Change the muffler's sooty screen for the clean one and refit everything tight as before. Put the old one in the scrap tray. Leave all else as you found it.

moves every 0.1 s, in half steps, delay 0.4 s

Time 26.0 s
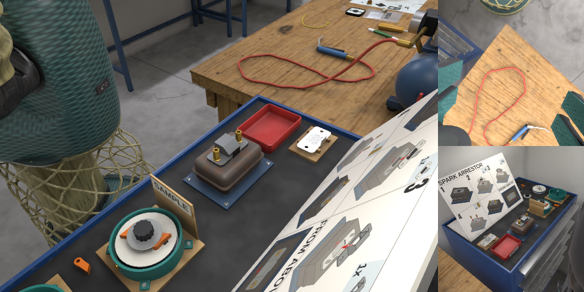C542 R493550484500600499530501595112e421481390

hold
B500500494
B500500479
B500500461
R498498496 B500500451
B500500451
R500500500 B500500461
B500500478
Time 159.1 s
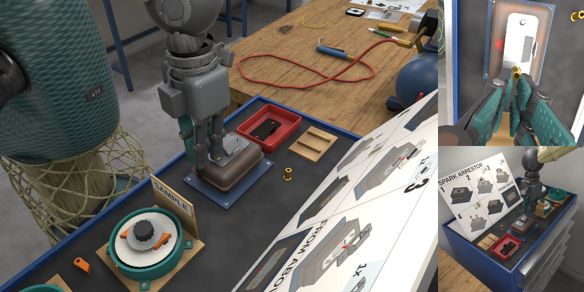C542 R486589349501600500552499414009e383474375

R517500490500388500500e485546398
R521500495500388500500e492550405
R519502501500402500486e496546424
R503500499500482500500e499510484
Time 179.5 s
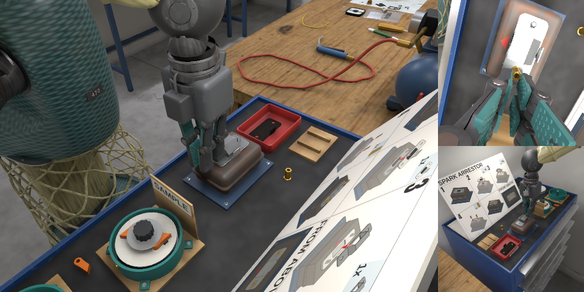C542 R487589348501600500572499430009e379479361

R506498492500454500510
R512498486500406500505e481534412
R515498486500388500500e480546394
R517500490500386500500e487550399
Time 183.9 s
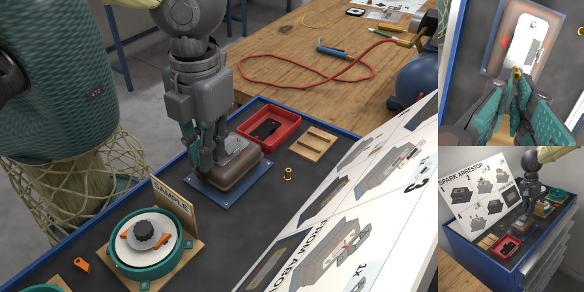C542 R487590348501600500572500430009e379479360

hold
R506498492498454499510
R512498486498406499505e481534414
R513500485500388500500e480548394
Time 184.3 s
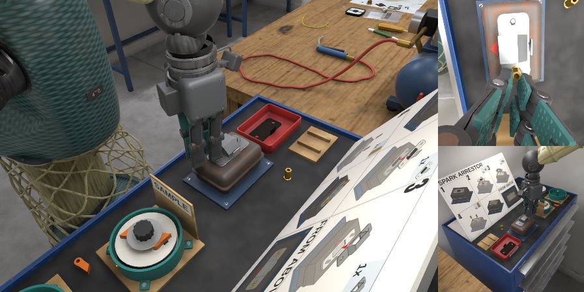C542 R486590349500600500548500412009e381476369

R518502488500386500500e489552400
R521500498500388500500e496554410
R519498501500404500486e500548430
R503500499500482500500e499510487
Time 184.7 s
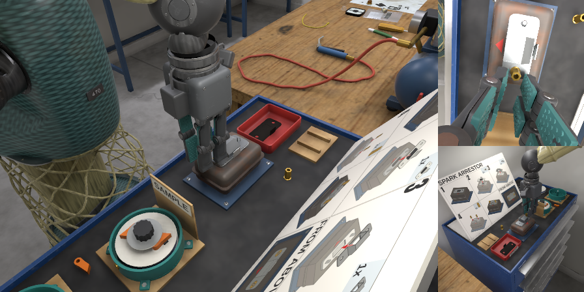C542 R487589348500600500574499433018e379479360

R487500501500566500500
R481500504500606500500e502448579
R480500508499616502500e507448592
R482500512499616502500e515450602
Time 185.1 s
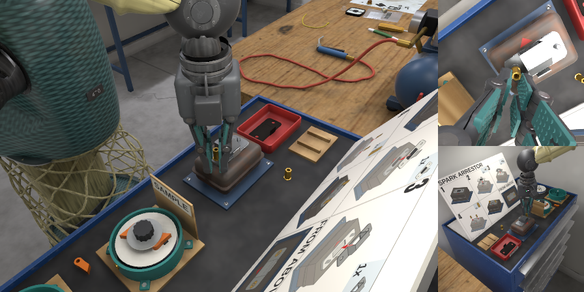C542 R491589346500600500600500507010e378490341

R487500513499608502500e519456603
R492498509499568502500
R497498501501516503510
R504500491501456503505
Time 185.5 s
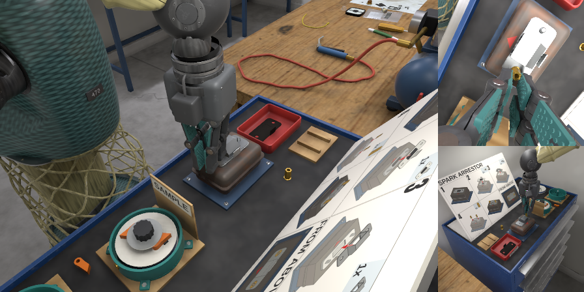C542 R488589347501600500585499447009e378482354

R509500487499412502500e486534418
R515502489500392500500e484546399
R520500489500388500500e488550404
R521500495498388499500e495554412
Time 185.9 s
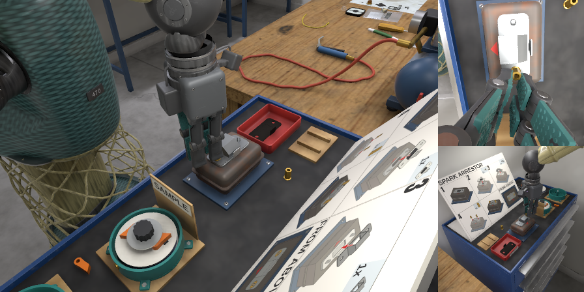C542 R486589349500600500550500413010e380476367

R517500500500402500486e498548428
R503500499500482500500e499508487
R487500501500566500500
R479500505500608500500e501448580
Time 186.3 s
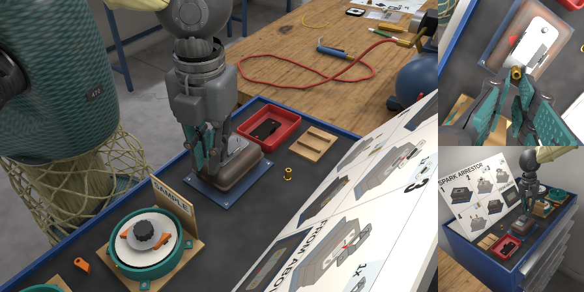C542 R489589346500600500595500470014e378485349

R480500508500616500500e505448591
R482498512499616502500e513450601
R485498514501608503500e520456601
R493498510499566502500e516474569
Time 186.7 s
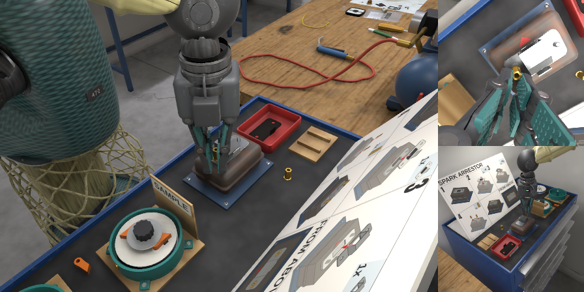C542 R490589346500600500599500487009e378488345

R499498502499516502510
R506498492500456500505
R511500488500410500500e483534415
R513502487500392500500e485548398
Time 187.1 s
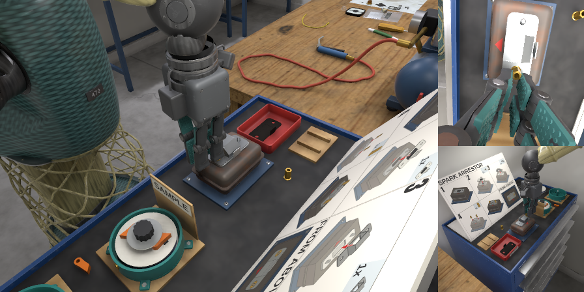C542 R486589348501600500557500418009e380477364

R518502488500388500500e491552404
R521500495500388500500e497554413
R517500500500404500486e502548431
R504500501500482500500e500508486
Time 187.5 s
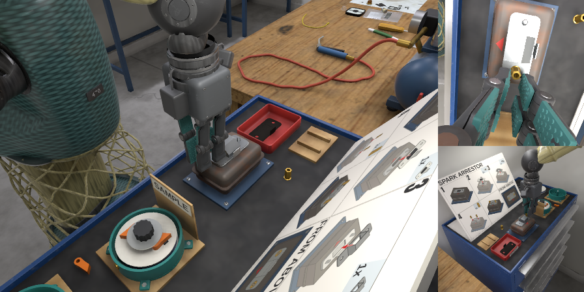C542 R487589348500600500575500434014e379480359

R487500501500566500500
R481500504500606500500e500448578
R480500508499614502500e505450591
R482500512499616502500e513450601
